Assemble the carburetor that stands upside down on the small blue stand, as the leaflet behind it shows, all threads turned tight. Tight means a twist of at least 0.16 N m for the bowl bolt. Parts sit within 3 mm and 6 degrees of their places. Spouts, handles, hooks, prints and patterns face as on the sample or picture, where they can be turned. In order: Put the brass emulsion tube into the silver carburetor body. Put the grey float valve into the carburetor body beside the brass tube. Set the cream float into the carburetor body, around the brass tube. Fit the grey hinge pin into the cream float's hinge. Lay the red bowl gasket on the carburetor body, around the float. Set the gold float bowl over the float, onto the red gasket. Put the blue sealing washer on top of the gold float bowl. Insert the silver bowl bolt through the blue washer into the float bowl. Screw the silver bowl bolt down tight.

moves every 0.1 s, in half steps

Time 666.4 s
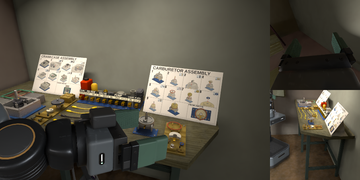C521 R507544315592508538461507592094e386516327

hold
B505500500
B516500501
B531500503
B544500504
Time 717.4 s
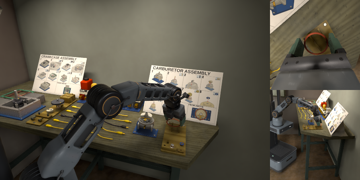C521 R555616441526592528574499433075e476558377

R449432487500502500500
R434430484
R423430482500502500500
R417436482
R413446480499502502500
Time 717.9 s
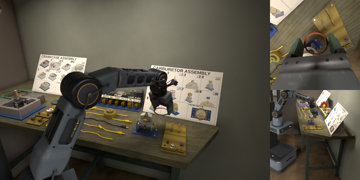C521 R536597437527592527573499432075e461545368

R413456480
R423478482
R439500486500502500500
R462516492
R484520496
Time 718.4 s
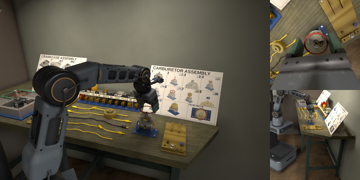C521 R520595433528592527572499431075e447539359

R496516499499500502500
hold
hold
hold
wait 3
R502490501
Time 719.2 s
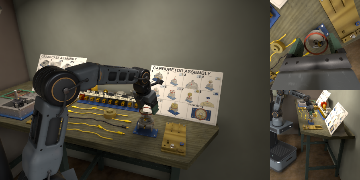C521 R519596433527592527572499431075e447539359

R508480501
R528480504
R550490510
R570510513
R582532514
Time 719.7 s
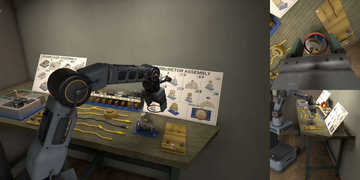C521 R532595435527593527572499431075e454542364

R589548514
R587558513
R581564513
R576568514
R562566511
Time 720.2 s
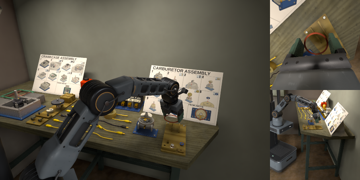C521 R554612439526593527572499431075e472554374

R547560507
R526544505
R512530502
R504514500
hold
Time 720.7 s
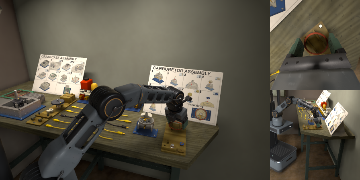C521 R559620439527593527572499431075e478560377

hold
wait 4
R500504500498500499500
R500508500
R499510502
R500508500
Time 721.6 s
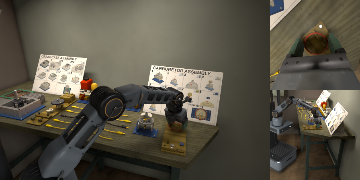C521 R559622440527593526572498431075e478560377

hold
R500502500
hold
hold
R500500500500500500509
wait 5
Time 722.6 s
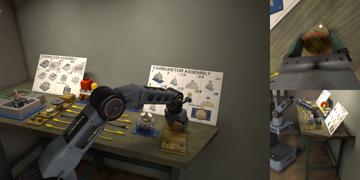C521 R559622440527593526572498431084e478560377

hold
hold
R500490500
R498476499499498502500
R491456495497496503500
R483440489494492504460
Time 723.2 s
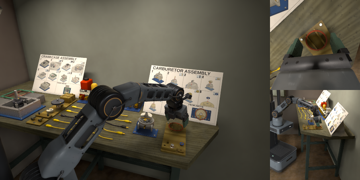C521 R558615439525593525574498432084e478559376

R463430480489484507460
R441430469484478509460
R429436463484476509500
R421444460483476511460
R416454456481478512460
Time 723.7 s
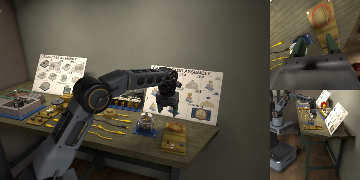C521 R540598430513598516586497449058e468550371

R411464452481478512464
R411480452483476511500
R414500455483478511500
R432524464486480510500
R454542474488484508500
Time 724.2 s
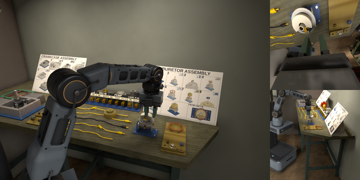C521 R520597418503600503595498468026e454541362

R476542485489488507500
R489530494
R498516499497498501500
hold
hold
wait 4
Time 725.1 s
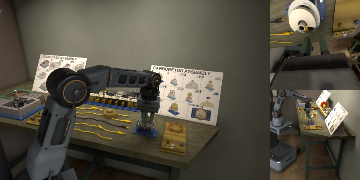C521 R517603417501600499596499472026e454541362

R501506498
R501514498
R501518498
R500520500
R500518500
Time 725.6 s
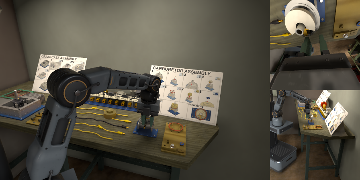C521 R517607417500600499596499472026e454541362

R502514501
hold
R500502500
R500500500502500501497
R500500500500500500496
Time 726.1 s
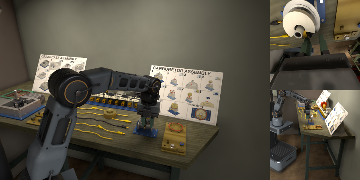C521 R518608417500600499596500472026e455542363

hold
hold
R500500500500500500497
hold
R500500500500500500497
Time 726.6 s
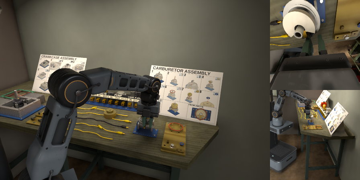C521 R518608417500600499596499472016e455542363

hold
R500500500500500500497
hold
R500500500500500500497
hold
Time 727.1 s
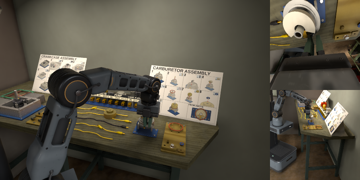C521 R518608417500600499596499472010e455542363

R500500500502500501497
hold
R500500500500500500497
hold
hold
hold
